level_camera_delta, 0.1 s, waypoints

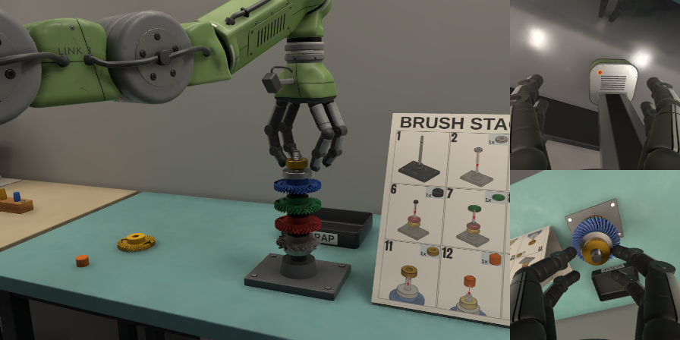R 74 157 750, -1 100 0, -76 0 65, 44, tips 18 -31 147, 18 30 147, -18 29 146, -18 -29 146. L -663 193 652, 0 100 0, 99 0 -11, 126, tips 18 74 147, 18 -74 147, -18 -74 147, -18 74 147. Base. Camera 360, -1 23 97, 100 4 0

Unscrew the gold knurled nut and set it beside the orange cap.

R505500494500558500500t500500500i500500500m500500500r500500500 L500500500500500500500 B500500500
